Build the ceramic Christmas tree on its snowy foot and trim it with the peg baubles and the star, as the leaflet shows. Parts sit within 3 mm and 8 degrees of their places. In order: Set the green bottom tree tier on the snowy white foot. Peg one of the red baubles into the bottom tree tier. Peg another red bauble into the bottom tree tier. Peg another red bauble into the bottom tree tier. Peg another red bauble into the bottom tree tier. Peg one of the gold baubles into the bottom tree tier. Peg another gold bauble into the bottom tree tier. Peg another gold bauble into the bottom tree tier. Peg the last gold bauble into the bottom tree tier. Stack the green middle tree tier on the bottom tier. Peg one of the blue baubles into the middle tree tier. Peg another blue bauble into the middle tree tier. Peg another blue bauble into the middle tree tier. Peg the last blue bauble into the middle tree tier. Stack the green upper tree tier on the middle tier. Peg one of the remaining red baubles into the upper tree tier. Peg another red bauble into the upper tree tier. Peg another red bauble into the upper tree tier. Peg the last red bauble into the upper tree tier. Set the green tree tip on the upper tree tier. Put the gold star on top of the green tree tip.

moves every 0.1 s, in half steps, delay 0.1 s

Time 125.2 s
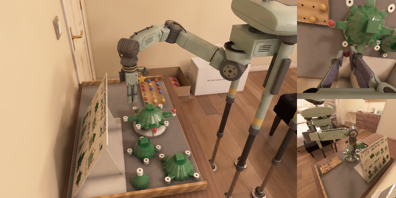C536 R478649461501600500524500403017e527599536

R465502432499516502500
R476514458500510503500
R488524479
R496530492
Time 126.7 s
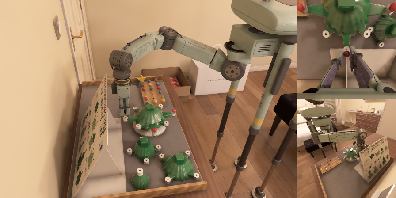C536 R473657450500600500516500401017e522602526

R500520500
R500518500e500504503
R500512500e502498501
hold
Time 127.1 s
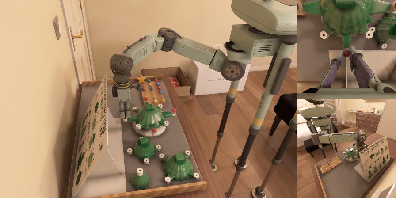C536 R473661450500600500516500401017e521604526

hold
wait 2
R500502500
R500504500
R500506500
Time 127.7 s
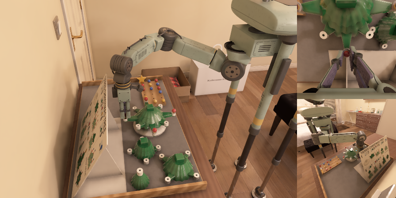C536 R473661450500600500516500401017e521604527

R500504500498502499510
R500502500498502499509
R500500500500500500500
hold
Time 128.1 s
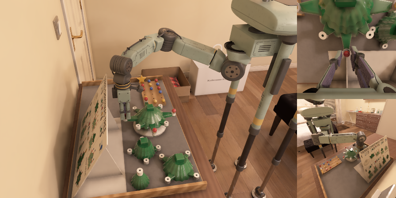C536 R473662450500600500515500401026e521605527

R500494500
R500474500
R500450500
R502446501
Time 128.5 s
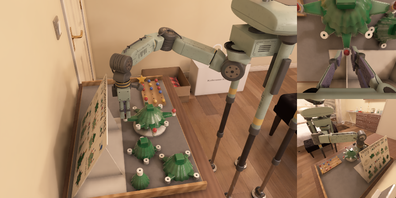C536 R473658450500600500515500401026e521604527

R507456508500498500503e507476500
R517470525500492500500e515480523
R533484544500486500500e522488548
R551500567500478500500e532498575
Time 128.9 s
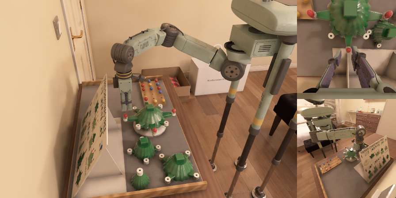C536 R477649455500600500521500402029e525599531

R562510582501474498500e543504591
R567514588501472498500e553510598
R568516589500472497500e556516593
R568516587500472497500e561518589
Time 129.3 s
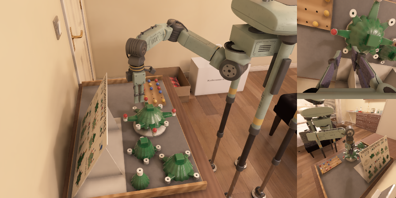C536 R490652472499600500539500408029e535600551

R567520588501472498500e566522586
R559528578501474498500e562528575
R553540570501476498500e557534564
R545556557500480497500e550538554
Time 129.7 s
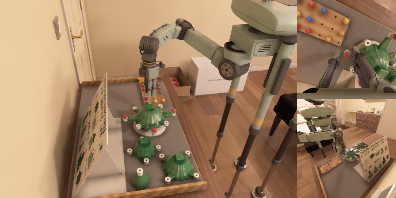C536 R503657489499600500556500417030e548606567

R536566546501486498500
R525562530501490498500
R514550518501494498500
R506544509
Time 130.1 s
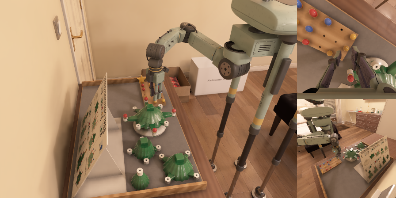C536 R509670496500600500562500422029e555613574

R502540504
R500526500
hold
hold
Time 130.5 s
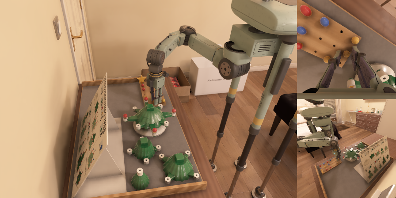C536 R509675497500600500563500422029e555617574

hold
hold
R500500500500500500483
hold
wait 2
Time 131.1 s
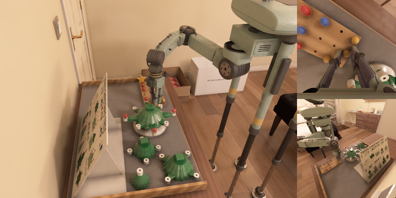C536 R509675497500600500563500422020e555617574

hold
hold
R500496500500500500493
R500476500500500500504e503484500
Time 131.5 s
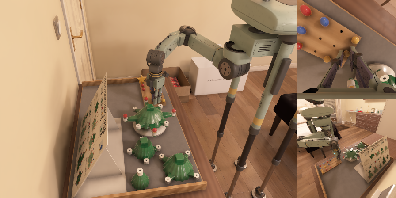C536 R509675497500600500563500422017e555617574

R500456497e502472497
R495444486e491470489
R490442470e476470478
R480440446e456462458
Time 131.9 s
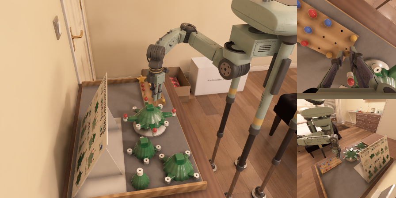C536 R508668495500600500563500422017e554612573

R475436425e442458443
R470436412e436458431
R469442413e441462428
R470448416e447468427
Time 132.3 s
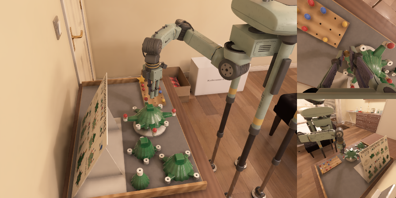C536 R504654481501600500563500422017e543604562

R473454421e455472430
R478464435499500502500e467478444
R484474451e477484456
R487482461e482492464
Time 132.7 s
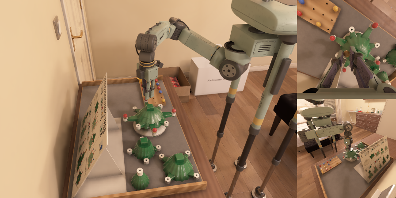C536 R498645465501600500563500422017e533597547

R485486462e483492465
R485496459e482496464
R485508459e482500464
R487518461
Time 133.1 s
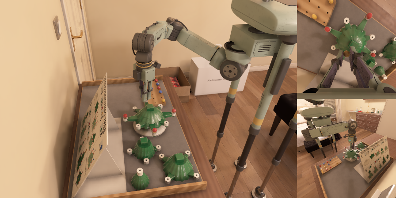C536 R495642457500600500563500422017e529596539

R485524459
R481534444
R476544431
R478544432e473518438
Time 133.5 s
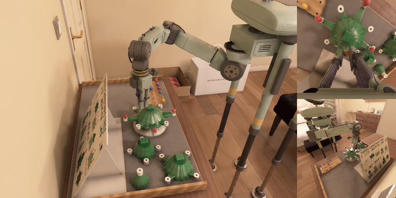C536 R492647447500600500562500422017e525598530

R480536446e481512451
R488520469
hold
hold
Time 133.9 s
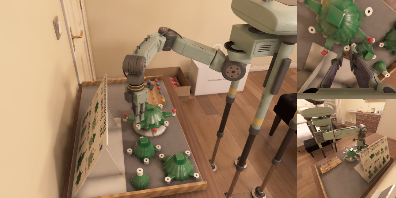C536 R488654436500600500563500422017e520601520

hold
hold
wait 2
R503508502
R505516504
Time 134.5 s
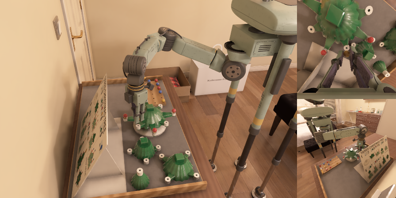C536 R488654436500600500563500422017e520601520

R503520502
R502520501
R502520501
R500516500
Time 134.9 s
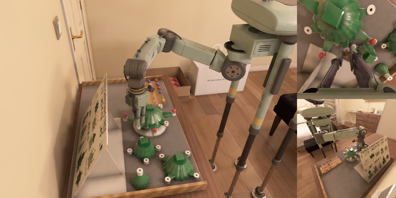C536 R489658436500600500563500422017e520603521

R500510500
hold
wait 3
R500502500
R497506500
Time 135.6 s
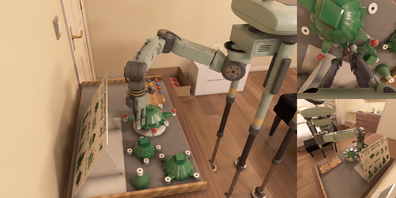C536 R489660436500600500563500422017e520604521

R497506500
R500504500500500500510
R500502500500500500509
hold
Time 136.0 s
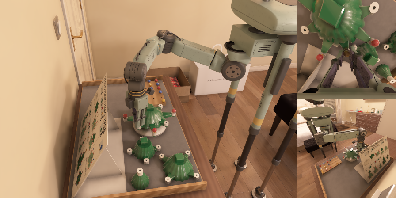C536 R488661436500600500563500422021e519605521

hold
R500496500
R500478500
R502456504500498500503e507476500
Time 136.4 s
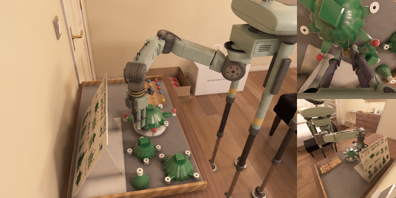C536 R488661437500600500563500422027e519605521

R510446517500496500500e513468512
R518448536500492500500
R529454556500486500500
R535458568500482500500
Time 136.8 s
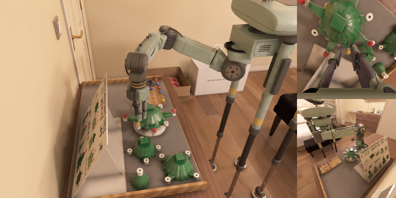C536 R490651440500600500565500424030e522600524

R532474565500484500500
R527488554501488498500e526496553
R526500549501488498500e525498548
R526500549501488498500
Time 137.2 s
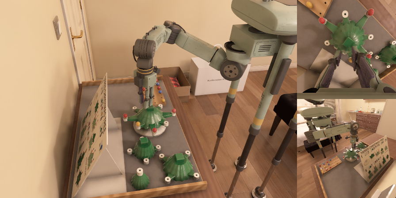C536 R497645453499600499573500431029e528598537

R527500552501488498500
R528502557501486498500
R529510556501486498500
R527520554501486498500e531516550
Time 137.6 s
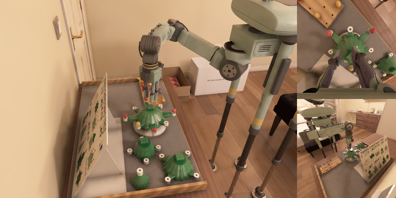C536 R502646464500600500579500439030e533600548

R533538566500484500500e541528562
R539552578500482500500e553542576
R545560587500480500500e564550579
R545562587501478498500e569554575
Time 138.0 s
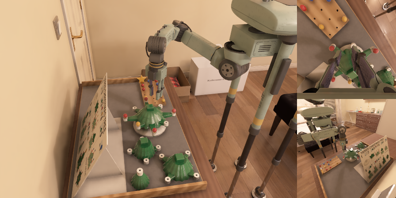C536 R511654480499600500586500450030e545609565

R541560579501480498500e569552565
R533556566501484498500e564544554
R525548548501488498500e547532534
R516542529501492498500
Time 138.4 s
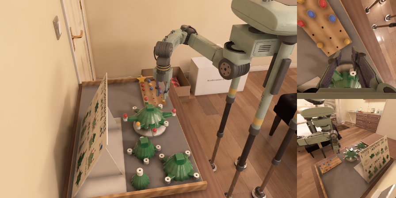C536 R518665494500600499592500461030e556617575

R508542513
R502540504
R500524500
hold
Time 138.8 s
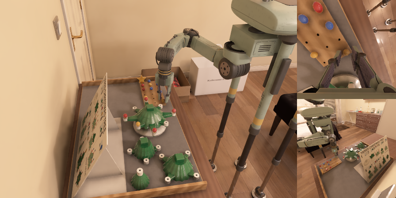C536 R520674498500600500593500464030e561622578

hold
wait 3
R499500502500500500483
hold
hold
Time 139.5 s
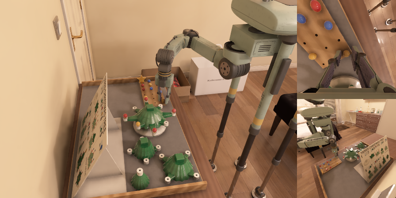C536 R520675498500600500593500464028e561623578

hold
hold
hold
R500496500500500500493
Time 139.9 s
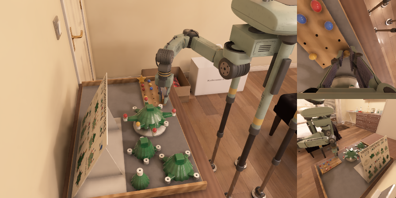C536 R520675498500600500593500464018e561623578

R501478498500500500504
R500458497
R496448482
R492450464e466460475
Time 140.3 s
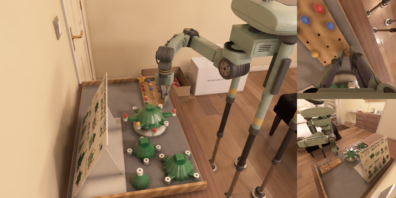C536 R520671498500600500593500464017e560621578

R486450438
R483448418
R482452415
R485462425
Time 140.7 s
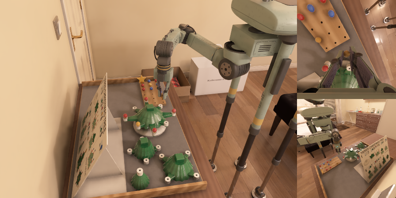C536 R517659484500600500593500464017e545610566

R488478442e460474453
R490488456
R494494474
hold
